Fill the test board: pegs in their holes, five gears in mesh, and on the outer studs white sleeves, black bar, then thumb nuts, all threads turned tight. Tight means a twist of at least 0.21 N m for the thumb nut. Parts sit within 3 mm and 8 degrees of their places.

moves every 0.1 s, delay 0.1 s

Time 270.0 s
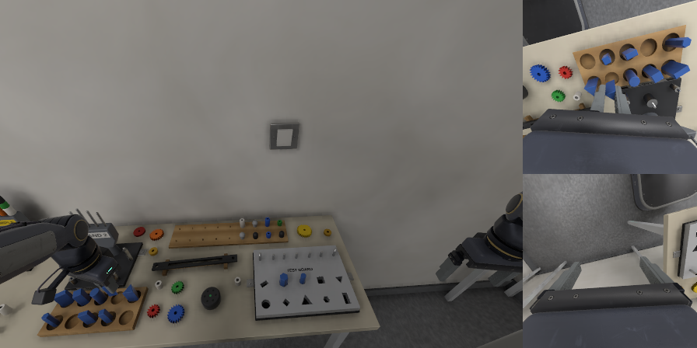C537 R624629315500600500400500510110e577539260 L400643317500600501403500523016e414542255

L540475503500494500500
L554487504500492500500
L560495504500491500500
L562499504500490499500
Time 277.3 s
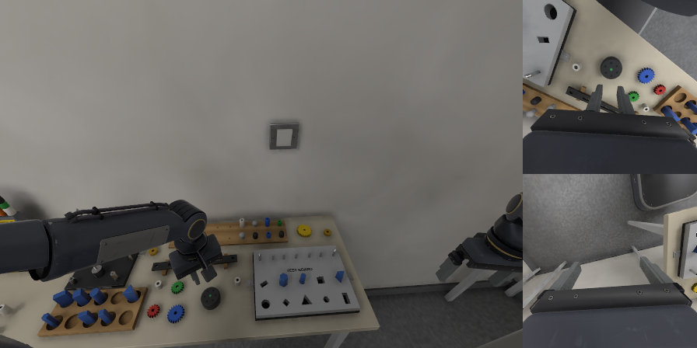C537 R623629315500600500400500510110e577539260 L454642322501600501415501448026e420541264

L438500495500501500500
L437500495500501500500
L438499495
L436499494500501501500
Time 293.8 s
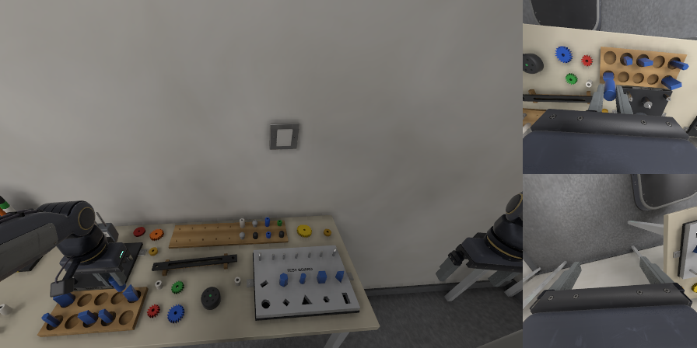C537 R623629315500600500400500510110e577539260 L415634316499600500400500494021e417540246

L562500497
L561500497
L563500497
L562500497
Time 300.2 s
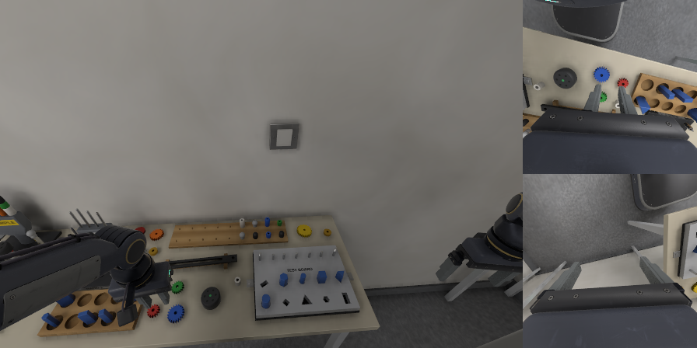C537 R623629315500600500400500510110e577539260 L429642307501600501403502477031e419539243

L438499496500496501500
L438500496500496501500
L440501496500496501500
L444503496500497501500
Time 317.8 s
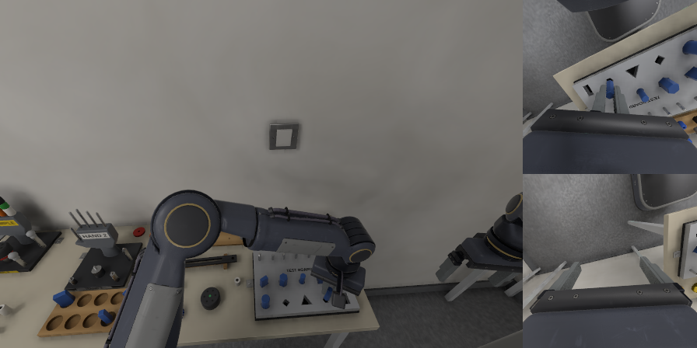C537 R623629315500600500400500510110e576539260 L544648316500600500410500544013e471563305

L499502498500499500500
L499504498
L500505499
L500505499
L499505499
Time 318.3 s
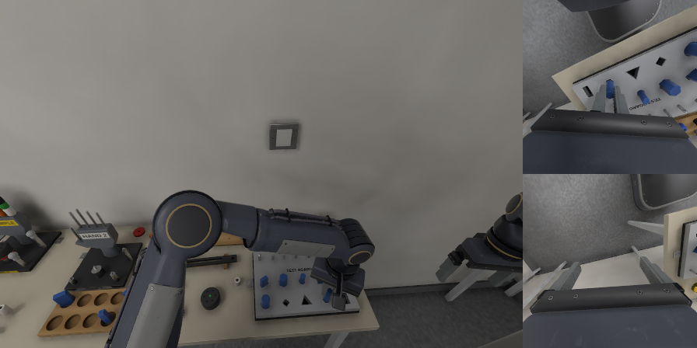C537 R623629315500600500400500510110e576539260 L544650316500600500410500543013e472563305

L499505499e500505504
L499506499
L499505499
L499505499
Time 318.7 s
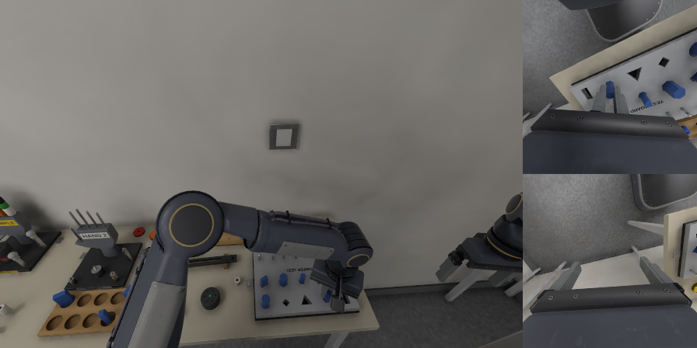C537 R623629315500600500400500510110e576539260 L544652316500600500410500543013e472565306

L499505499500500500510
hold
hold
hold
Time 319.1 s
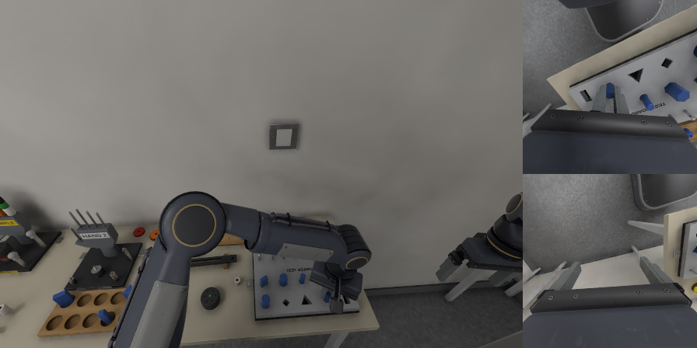C537 R623629315500600500400500510110e576539260 L544654316500600500410500543023e472565306

hold
hold
L498488499
L493476499
L478472499
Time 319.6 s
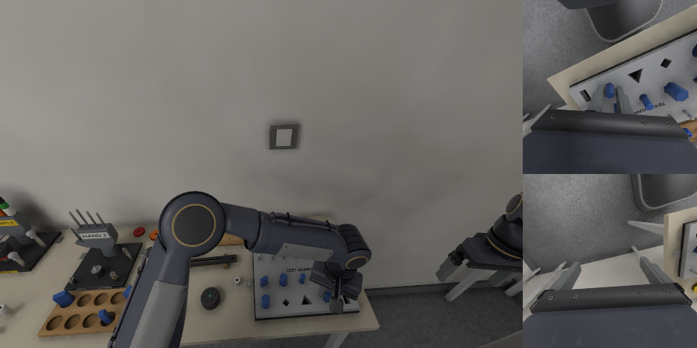C537 R623629315500600500400500510110e576539260 L543651316500600500410500543023e470563305

L460475500500499500500
L446484501
L438492501500499500500e447483490
L435498500500499500500e446486487
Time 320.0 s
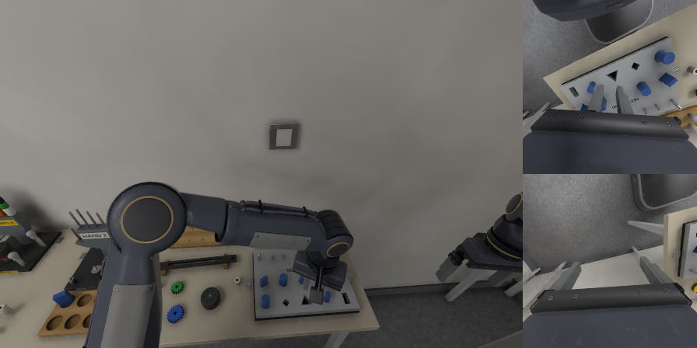C537 R623629315500600500400500510110e576539260 L526642316500600500409500542023e451555301

L434499500500499500506e447487481
L435499500500499501500e451488476
L435499500500499501500
L435500500
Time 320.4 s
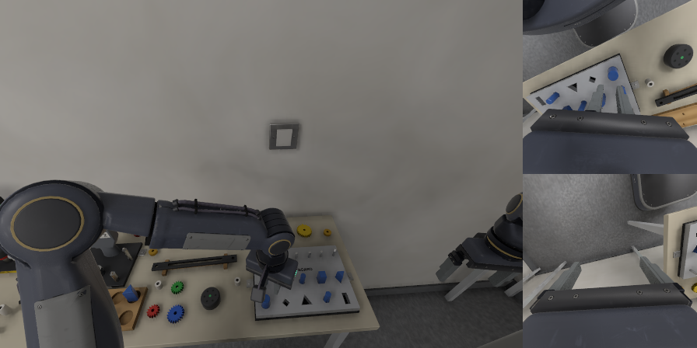C537 R623629315500600500400500510110e577539260 L498642316500600501409500541029e429549290

L436500501500499500500
L435499501499498500500
L436499500500498501504
L435500500500499501500
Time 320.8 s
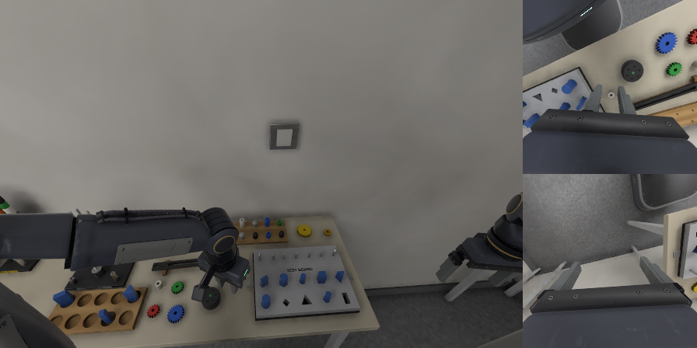C537 R623629315500600500400500510110e577539260 L475642317501600500408500539029e418546278

L435500500
L434499501500499500500
L434499501
L436499501500499501500
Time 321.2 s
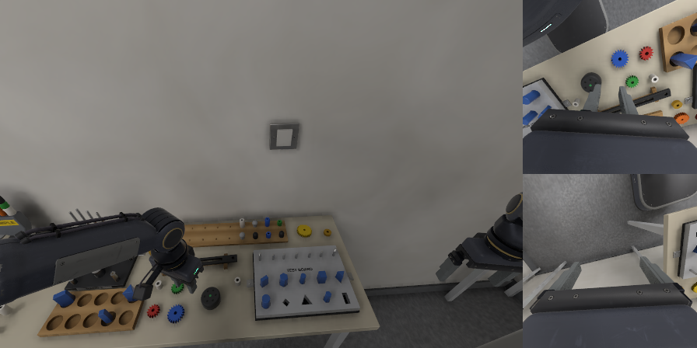C537 R623629315500600500400500510110e577539260 L444642317501600500407500537033e413542257

L436500500500499501500
L442502500500499501500
L450505500
L465507501
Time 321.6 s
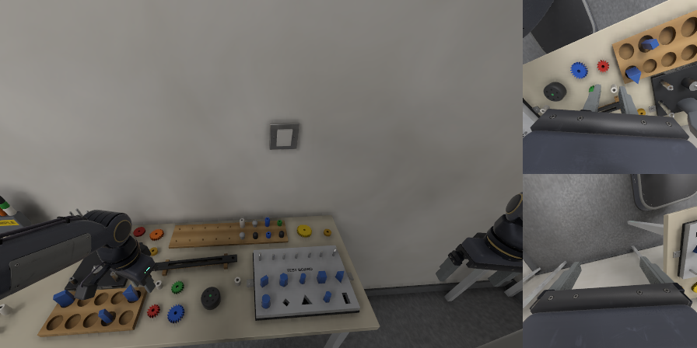C537 R623629315500600500400500510110e577539260 L418643318500600500407500536033e412542252

L478509500
L490507500
hold
hold
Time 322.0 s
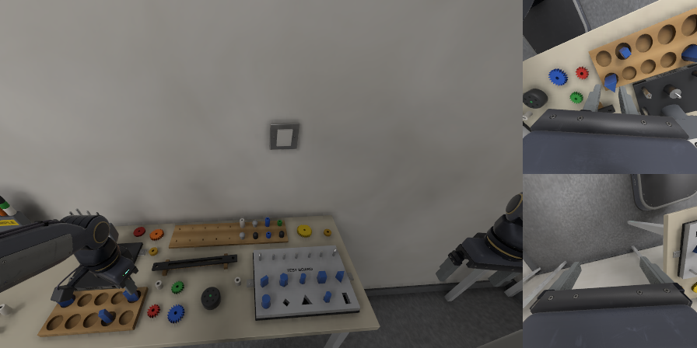C537 R624629315500600500400500510110e577539260 L410646318500600500407500536033e411543253

hold
hold
hold
L501499499
hold
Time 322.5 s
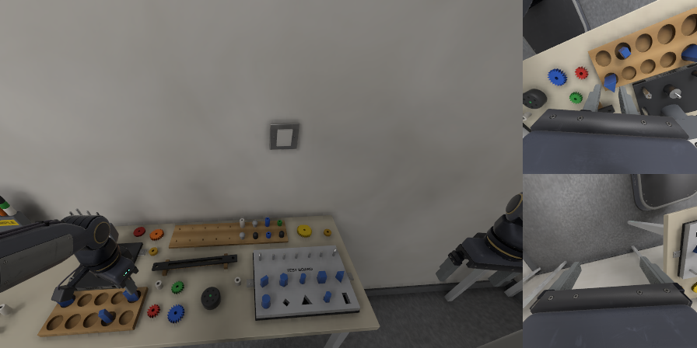C537 R623629315500600500400500510110e577539260 L410646318500600500407500536033e411543253

hold
hold
L500506500
L500511500500501499500
L500515500e490506507
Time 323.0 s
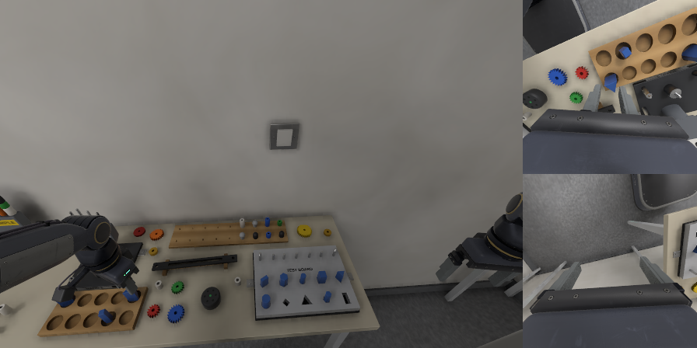C537 R623629315500600500400500510110e577539260 L410647318500600500407500536033e410543254

L500515499
L500513499
L500510499500500500467
L500506499
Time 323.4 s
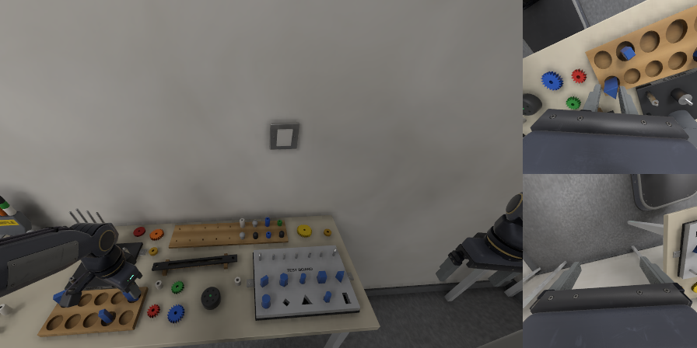C537 R623628315500600500400500510110e577539260 L410654318501600500407501537033e407546258

hold
hold
hold
hold
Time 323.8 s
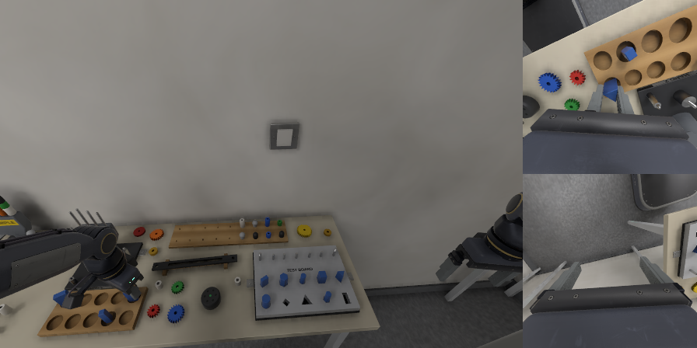C537 R623629315500600500400500510110e577539260 L410655318500600500407501537023e406546258

L500497499
L500488499
L500476499
L502464499
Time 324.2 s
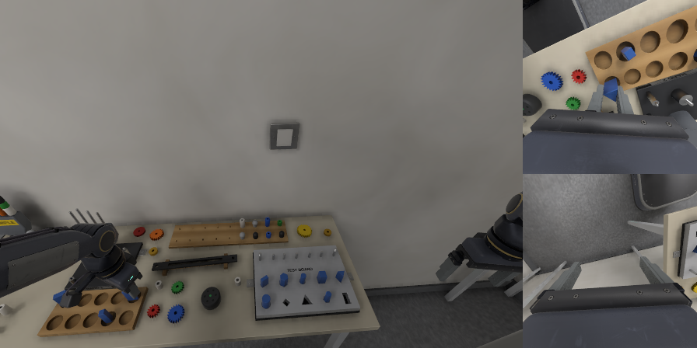C537 R624628315500600500400500510110e577539260 L410652318500600500407501537023e407545257

L508459499
L525465499500501500500
L542476499
L555487497500501500500
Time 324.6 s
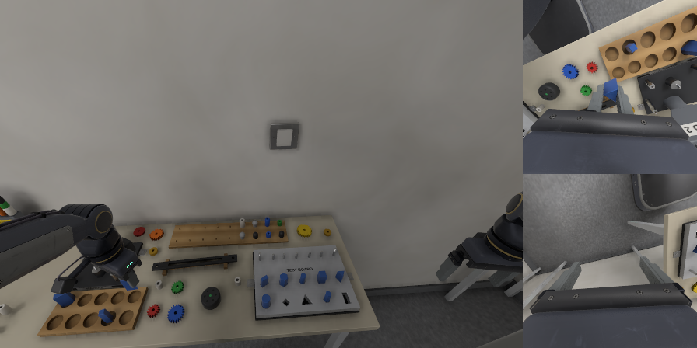C537 R623629315500600500400500510110e577539260 L420636318500600500407500538023e415541249

L562495497500501500500
L565499497
L565500497500501499500
L565500497500501499500
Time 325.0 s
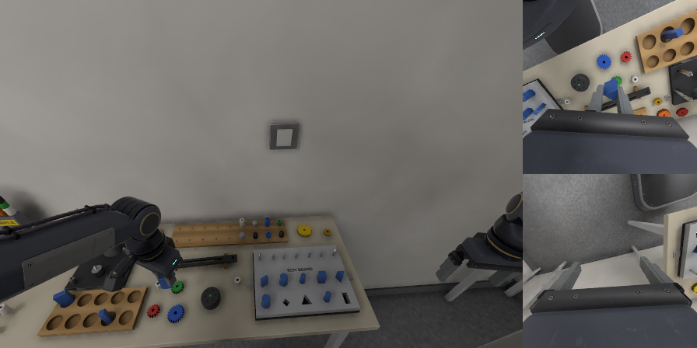C537 R623629315500600500400500510110e577539260 L447634317500600500408500539023e414541255

L565500497500501499500
L564500498500501499500e505509547
L563500498500501499500
L565500497500501499500
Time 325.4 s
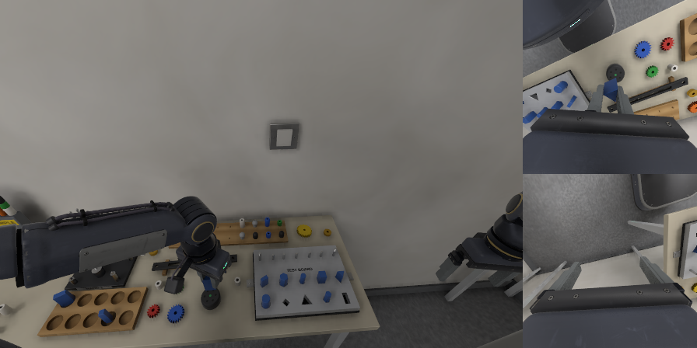C537 R623629315500600500400500510110e577539260 L471635316500600500408500540023e415544268

L564499497
L564499497500501499500
L563500497500501499500
L563500497501501500500e547513532
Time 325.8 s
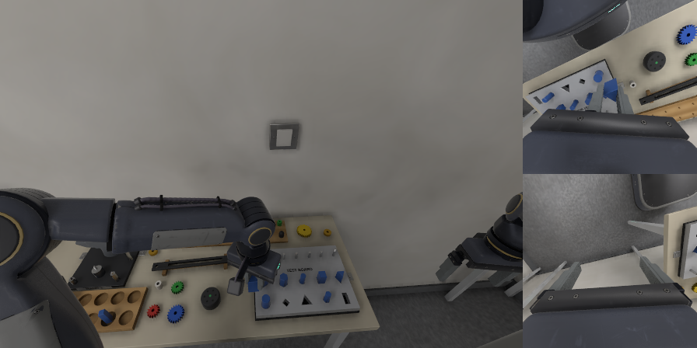C537 R623629315500600500400500510110e577539260 L502635315500600499409500541023e433549291

L562501497501502500500
L556505497
L547511498
L532519499
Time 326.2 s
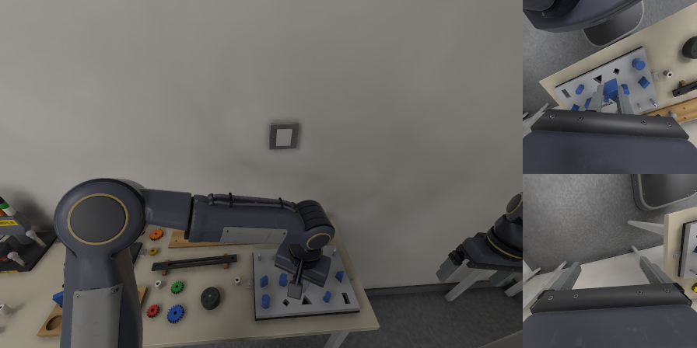C537 R623629315500600500400500510110e576539260 L524636314499600500410499543023e449553299

L518524499
L507524499
L501519499
L499510499
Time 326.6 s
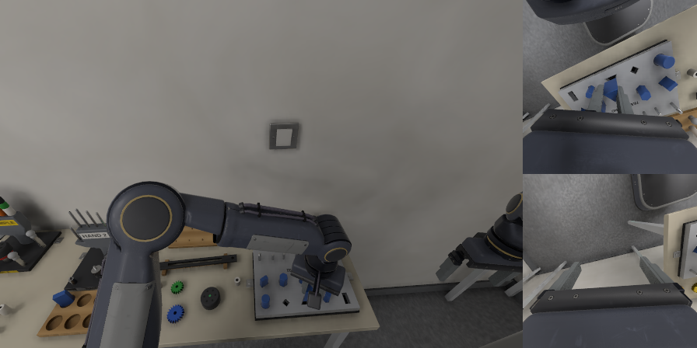C537 R623628315500600500400500510110e576539260 L531647314500600500410500543023e459559304

hold
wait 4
L498499499
hold
hold
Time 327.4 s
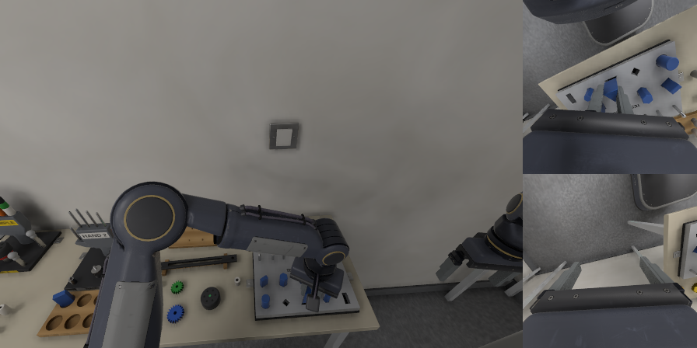C537 R623629315500600500400500510110e576539260 L531648314500600500410500543023e459559304

hold
L499501499500501500500
L499503499
L499504499500501500500
L499505499
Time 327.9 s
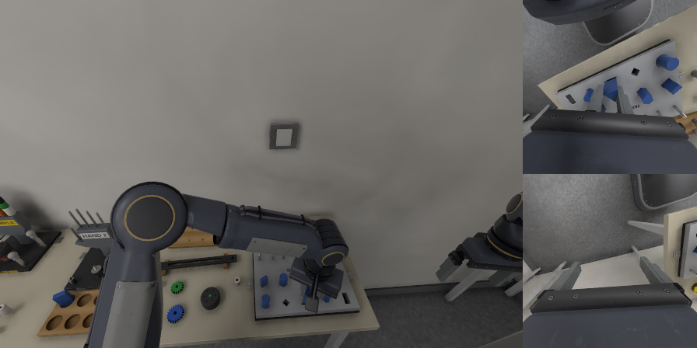C537 R623629315500600500400500510110e576539260 L531649314500600500410500544023e460559305

L499505499
L499505499e500504505
L499505499
L499505499
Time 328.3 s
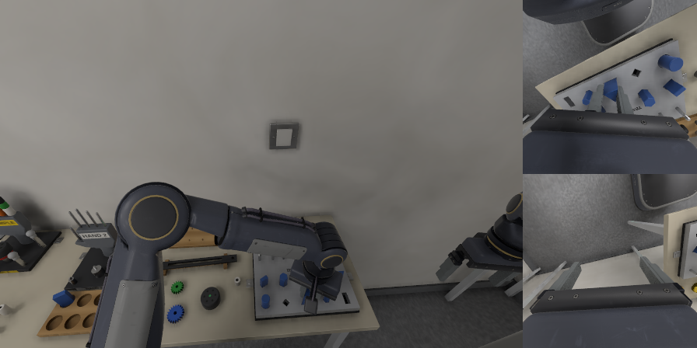C537 R623629315500600500400500510110e577539260 L531651314500600500410500544023e460561306

L499505499
L499505499
L499504499500501500511
hold
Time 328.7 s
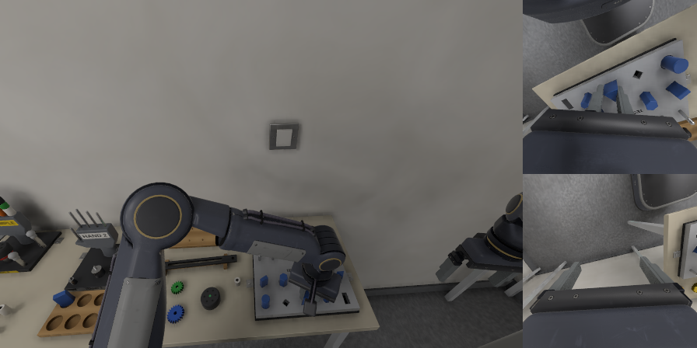C537 R623629315500600500400500510110e577539260 L531654314500600500410500544023e460562307

L499500499500500500500
hold
hold
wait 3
L498488499
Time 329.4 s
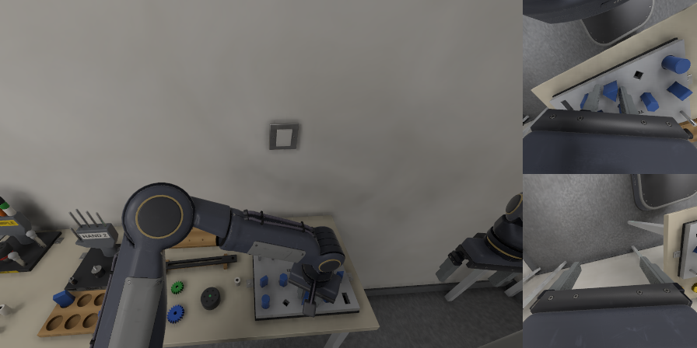C537 R623629315500600500400500510110e577539260 L531654314500600500411500545034e461562307

L494476499500499500500
L478471498500496499500
L461475496500493500500
L446484496500491500500
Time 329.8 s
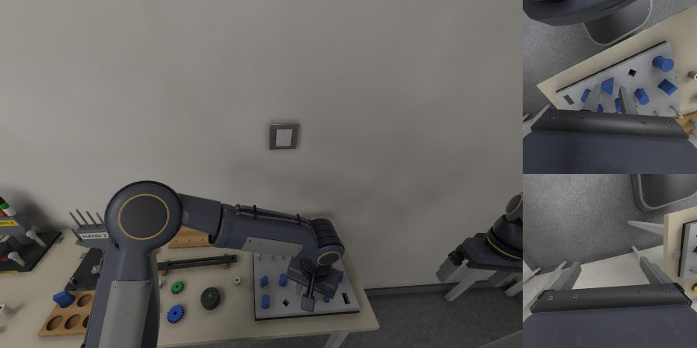C537 R623629315500600500400500510110e576539260 L527646314500600500410500543034e455558304

L440493495500490500500e451484477
L436498495500489500500e450486473
L437499494500489500493
L436500494500489501500
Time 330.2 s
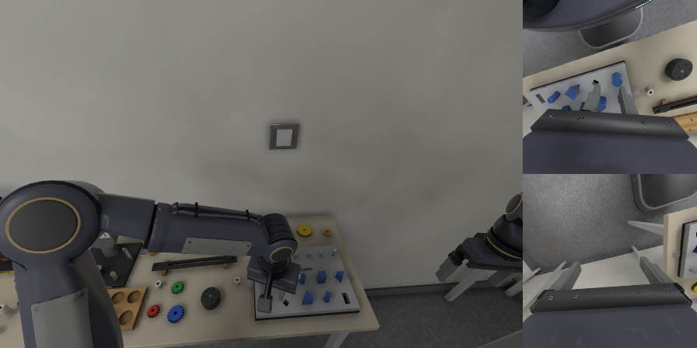C537 R623629315500600500400500510110e577539260 L503642312501600500404501529034e435550293

L437500495500490501500
L435500495499489500500
L437499495500489500500
L437499495500489501500
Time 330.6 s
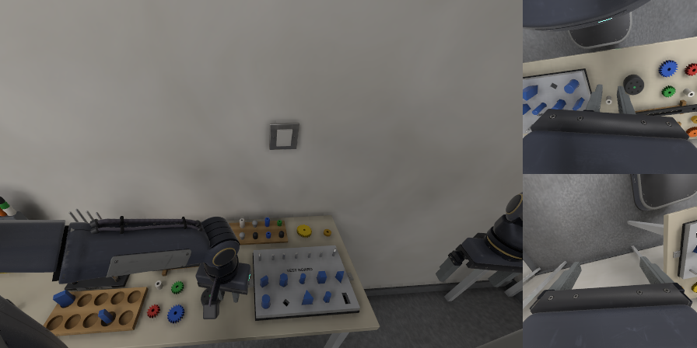C537 R623629315500600500400500510110e577539260 L473642310501600500401501511027e417543268

L435499495500489501495
L436500494500489500500
L437500494500489500500
L437499495500489501500
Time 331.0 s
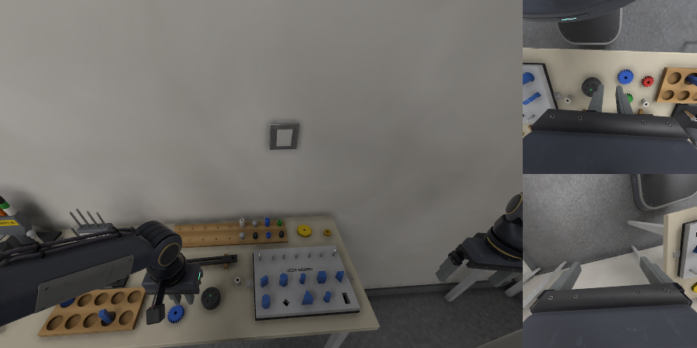C537 R623629315500600500400500510110e577539260 L449642309501600500400501497022e416540252

L437499496500490501500
L436500495500489501500
L438500496500489501500
L443502496500491501500
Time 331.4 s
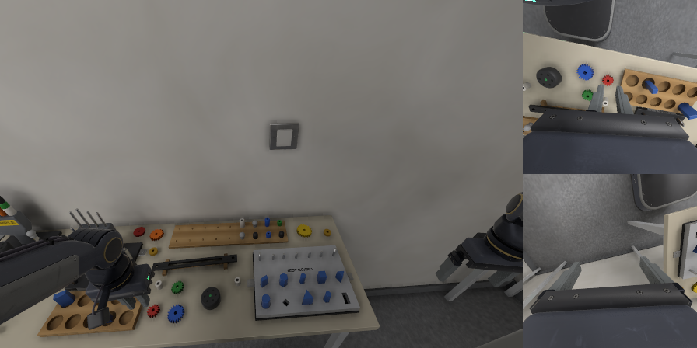C537 R623629315500600500400500510110e577539260 L419642306501600500402501479022e420539242

L449505496500492501500
L464508498500494501500
L479509499500496501500
L491506500
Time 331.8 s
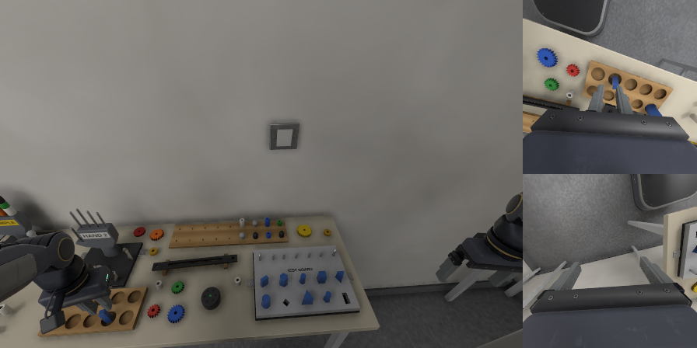C537 R624629315500600500400500510110e577539260 L401644305501600500405501469022e418539244

hold
L500500500500500500500
hold
L500501499
L500505499500499500500
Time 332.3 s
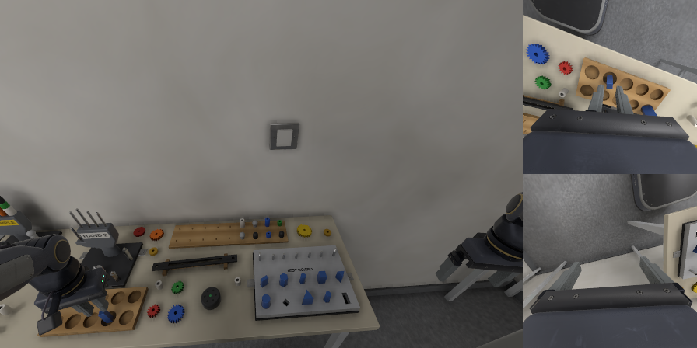C537 R623629315500600500400500510110e577539260 L399646305500600500405500467022e417540245

L501510499499498500500
L500514500
L500515500
L500514499
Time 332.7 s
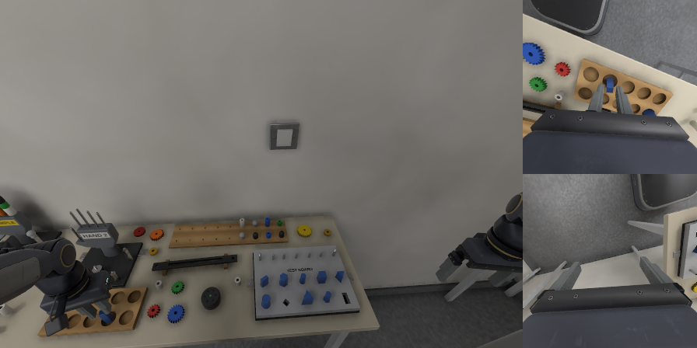C537 R623629315500600500400500510110e577539260 L399651305500600499406500466022e415541248

L500511499501500500478
L500506499
hold
hold
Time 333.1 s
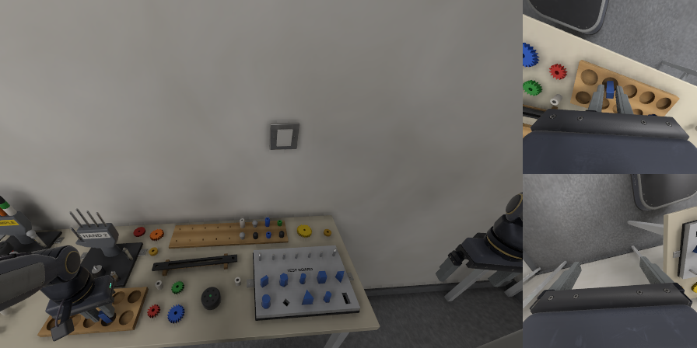C537 R624629315500600500400500510110e577539260 L399655305500600500406500466022e413542250

hold
hold
hold
hold
hold
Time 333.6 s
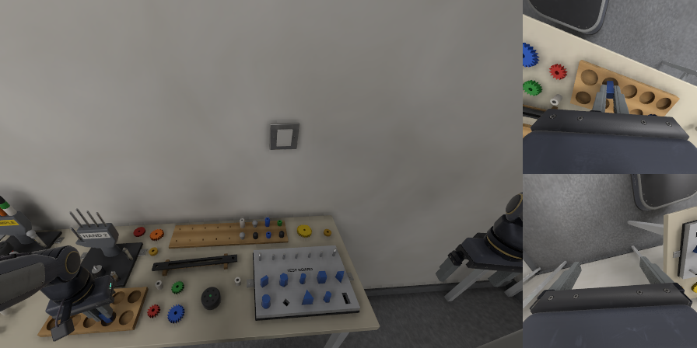C537 R623629315500600500400500510110e577539260 L399655305500600500406500466012e413542250

hold
L500498499
L500488499
L500476500
L502465500500499500500
L507460500
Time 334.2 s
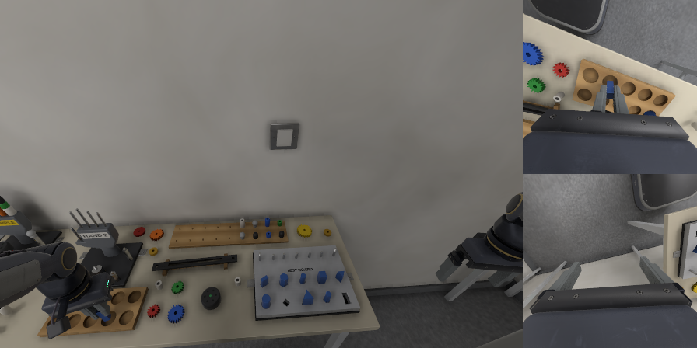C537 R624629315500600500400500510110e577539260 L399648305500600500406500465012e417540245

L523465501500497500500
L540475502499495500500
L553487503499494499500
L560494504500493499500
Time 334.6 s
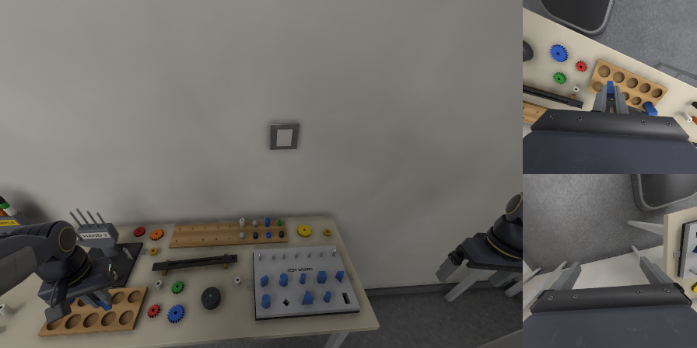C537 R623629315500600500400500510110e577539260 L408636306500600500408500462012e421538239

L562499504500492499500
L563500504500492499500
L563501504500492499500
L564500504500492499500
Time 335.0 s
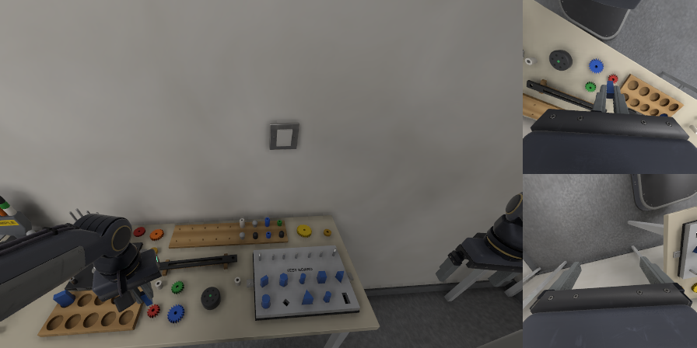C537 R623629315500600500400500510110e577539260 L437634308500600500413500450012e419539243

L564500504500493499500e488506541
L564500505500493499500
L563501505501492499500
L564500505501492499500
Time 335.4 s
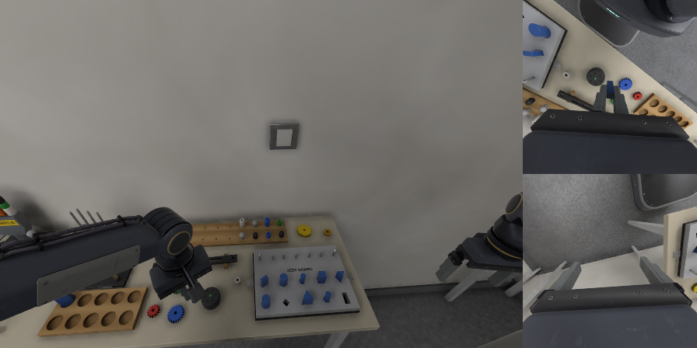C537 R623629315500600500400500510110e577539260 L464634310500600499419499441012e416542263

L564500504500492499500
L563500504500492499500
L562500504500492499500
L559501504500493499500
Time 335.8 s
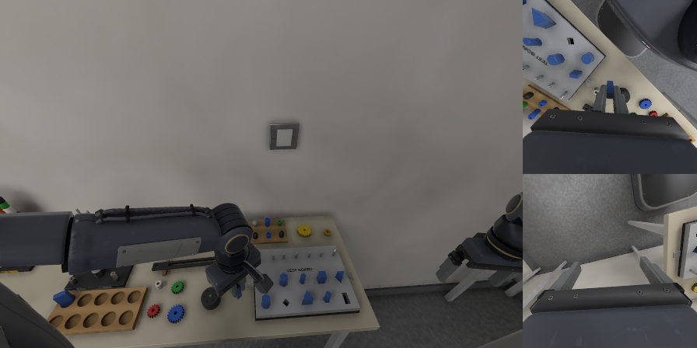C537 R623629315500600500400500510110e577539260 L489634312500600500426500433012e424545280

L555507503500493499500e542512534
L546513503501494500500e539513528
L531519502501496499500e529512520
L517523501501498499500e519510514
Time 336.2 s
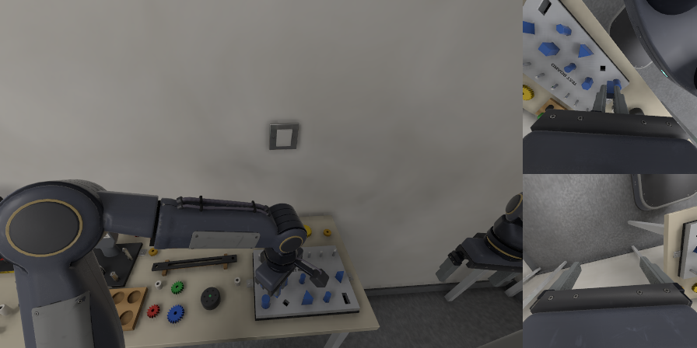C537 R623629315500600500400500510110e577539260 L512637313500600499433499426012e442550294

L506523500
L501519499
L499510500
L499503499
